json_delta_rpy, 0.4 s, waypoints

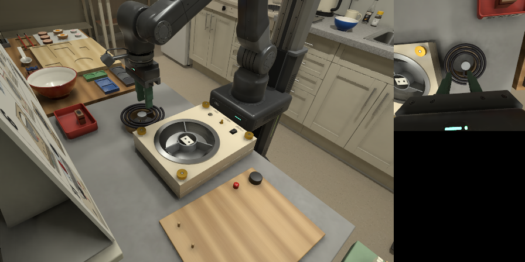R 557 -22 955, 0 1 -100, -1 -100 -1, 37. Base. Camera 841 507 1345, -53 -55 -65, -76 65 8

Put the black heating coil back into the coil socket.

{"arm": {"position": {"x": 3.1, "y": -20.0, "z": -32.2}, "rotation": {"roll": -0.4, "pitch": -0.1, "yaw": 0.0}}}
